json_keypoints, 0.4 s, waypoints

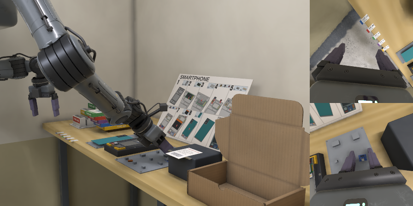R 496 -314 856, 68 -16 -72, -22 -97 0, 39. L 273 244 928, 12 3 -99, 59 -81 5, 94. Base. Camera -178 -1126 1180, 60 79 -15, 80 -60 0
{"right": {"points": [414.2, -294.4, 942.0, 502.4, -285.1, 856.1, 489.2, -342.2, 856.3]}, "left": {"points": [258.3, 239.6, 1047.3, 306.7, 197.6, 930.9, 239.5, 289.5, 925.6]}, "base": [0.0, 0.0, 0.000]}

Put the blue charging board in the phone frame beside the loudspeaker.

{"right": {"points": [414.8, -294.5, 926.3, 502.9, -284.4, 840.3, 490.2, -341.6, 840.5]}, "left": {"points": [258.2, 239.5, 1047.3, 306.6, 197.6, 930.9, 239.4, 289.6, 925.7]}, "base": [-0.1, 0.1, 0.000]}
